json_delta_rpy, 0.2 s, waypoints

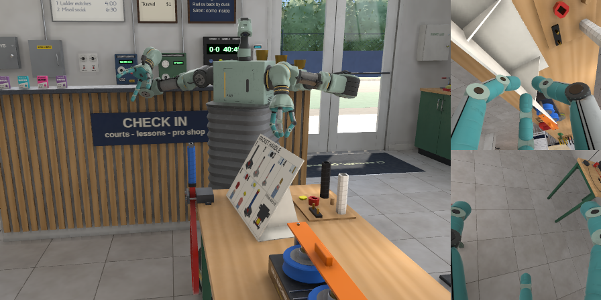R 390 -409 440, 81 7 -59, 3 -100 -8, 142, tips 0 -82 147, 71 41 147, -71 41 147. L 462 328 294, 31 13 -94, -59 80 -8, 18, tips 0 17 146, 14 -8 147, -15 -8 147. Base. Camera 1853 718 598, -88 -40 -25, -41 91 -1

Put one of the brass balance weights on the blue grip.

{"right": {"position": {"x": 0.2, "y": 0.3, "z": 0.6}, "rotation": {"roll": -0.1, "pitch": -0.1, "yaw": 0.0}}, "left": {"position": {"x": 4.8, "y": 65.5, "z": -43.1}, "rotation": {"roll": -0.5, "pitch": 3.7, "yaw": 1.5}, "thumb": {"thumb_x": 0.0, "thumb_y": 0.1, "thumb_z": 0.0}, "index": {"index_x": 0.3, "index_y": -0.3, "index_z": 0.1}, "middle": {"middle_x": -0.3, "middle_y": -0.4, "middle_z": 0.1}}, "base": {"forward": 0.1, "left": 0.0, "turn_left": 0.0}}
